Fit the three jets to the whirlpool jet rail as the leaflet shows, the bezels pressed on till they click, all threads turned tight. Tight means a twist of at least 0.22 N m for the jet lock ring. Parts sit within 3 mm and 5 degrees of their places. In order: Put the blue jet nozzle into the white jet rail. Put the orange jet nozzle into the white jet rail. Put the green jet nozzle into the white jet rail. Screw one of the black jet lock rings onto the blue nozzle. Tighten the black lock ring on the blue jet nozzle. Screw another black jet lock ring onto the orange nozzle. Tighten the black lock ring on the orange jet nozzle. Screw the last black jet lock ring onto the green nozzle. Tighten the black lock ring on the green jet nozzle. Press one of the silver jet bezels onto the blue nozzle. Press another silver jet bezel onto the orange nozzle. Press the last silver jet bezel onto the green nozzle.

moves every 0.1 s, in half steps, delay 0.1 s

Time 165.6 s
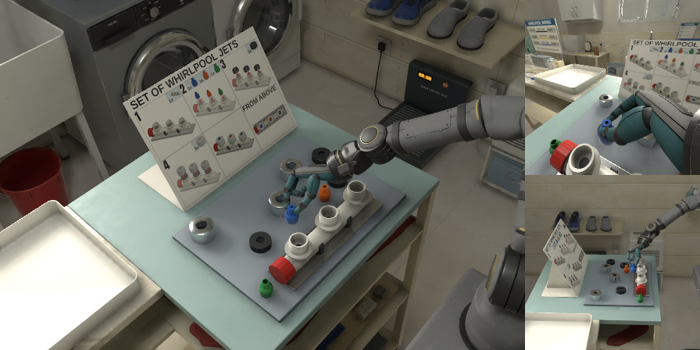C544 R500717444457573446421499561004t512528604i513552605m505537556e604651425

R513506447m500501499
R507516470
hold
R501506496500498500500
R500502500
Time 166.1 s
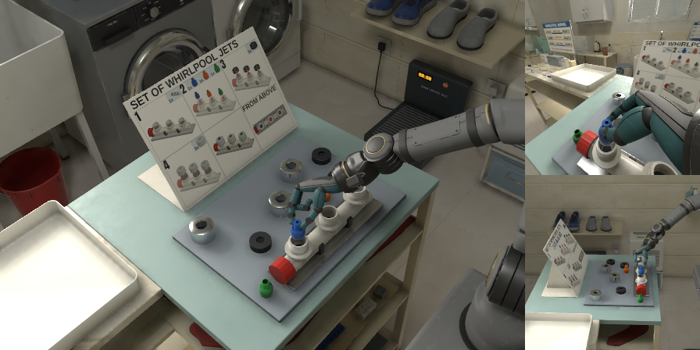C544 R502717434460572443418500557004t512528604i513552605m505538555e608649422

hold
hold
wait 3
R500508500498500502500
R502516500499500504500
R502528500
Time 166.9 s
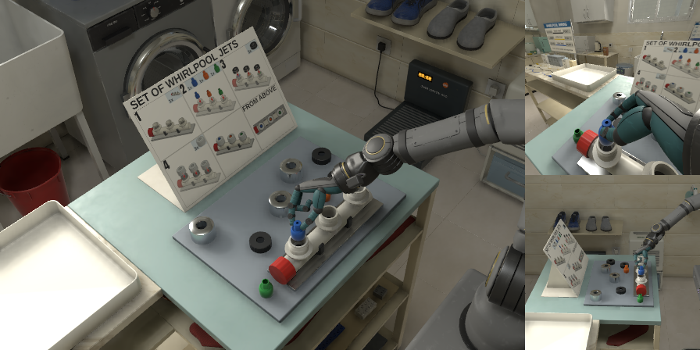C544 R502718434460572443417499556004t512528604i513552605m505538555e608651423

R502534502
R500540500500500502500
R500542500
R500532500
R500520502
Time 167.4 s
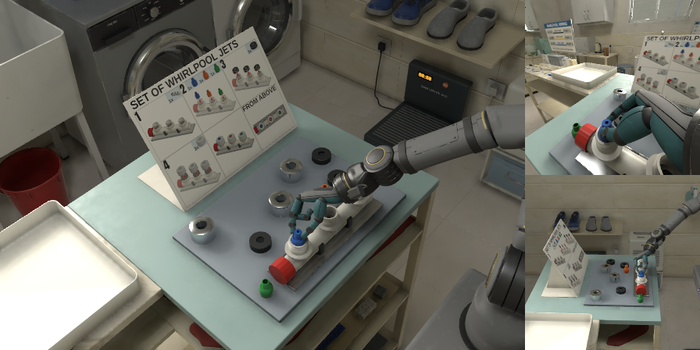C544 R502726434459571443417498556004t512528604i513552605m505538555e609656429

hold
hold
hold
hold
R500498500t501503499i500497499
R500496500t499500500i500499500
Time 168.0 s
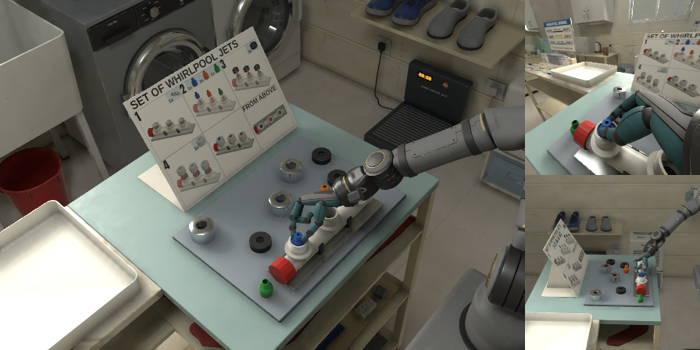C544 R502727434459571443417498556005t512528604i513552605m505538555e609657430

R500494500t500499500i500501500
R501492504t500499500i500502500
R507476515498502500500t500498500i500502500e499480482
R514460534498504500500t500497500i500503500e503472471
R528464566498508500500t501492500i500508500m500499502
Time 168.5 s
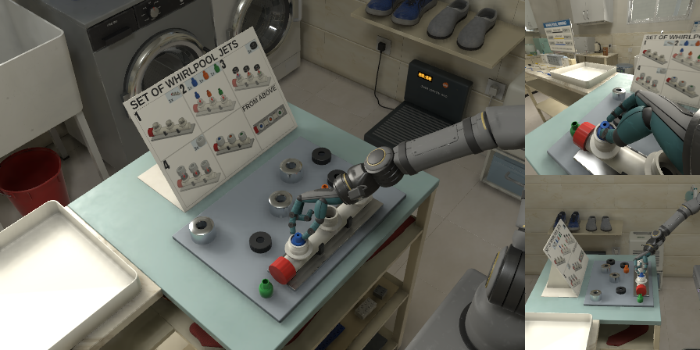C544 R503723436459571443418498557009t512525604i513555606m505538555e609655427

R541482594498512500500t501489500i500510500m500499504
R552502617496516501500m500501504
R555514626496516501500m500500505
R558518628496518501500m500500504
R558522628496518501500
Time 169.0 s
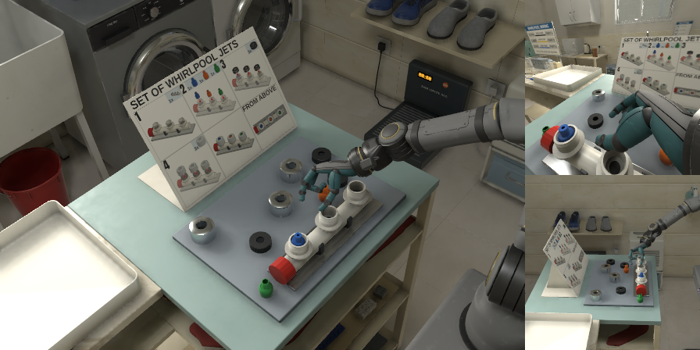C544 R511722455453569445423499564024t513515604i513565606m505537560e612655427

R558522628496518503500
R558522628496516503500m500500501
R555528622498516500500
R551534613498516500500e494542532
R535544583498514500500
